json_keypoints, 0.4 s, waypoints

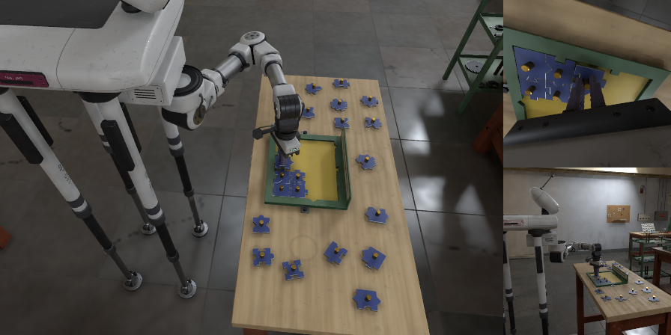R 540 -22 41, 0 0 -100, -46 89 0, 11. Base. Camera 510 -759 916, -6 62 -78, 100 9 0
{"arm": {"points": [539.8, -22.6, 160.8, 547.2, -36.2, 40.8, 533.1, -8.6, 40.8]}, "base": [0.0, 0.0, 0.000]}

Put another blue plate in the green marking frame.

{"arm": {"points": [538.9, -23.9, 157.9, 544.0, -32.6, 37.9, 534.7, -14.9, 37.9]}, "base": [0.1, 0.0, 0.000]}
